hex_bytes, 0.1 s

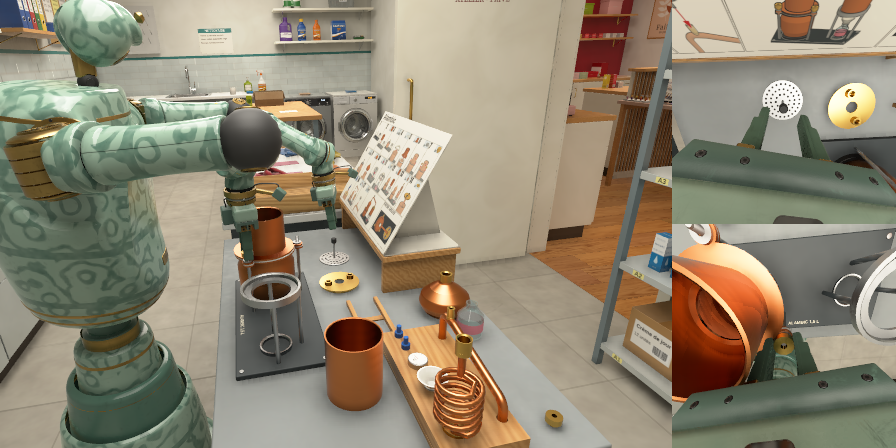R -215 412 894, 0 100 0, 36 0 -93, 26. L -23 462 1195, 15 99 -1, -5 0 -100, 40. Base. Camera 582, -1 36 93, 100 3 0

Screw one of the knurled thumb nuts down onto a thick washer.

8008008007FF7FC538A0B800800800800800800A2B800800800
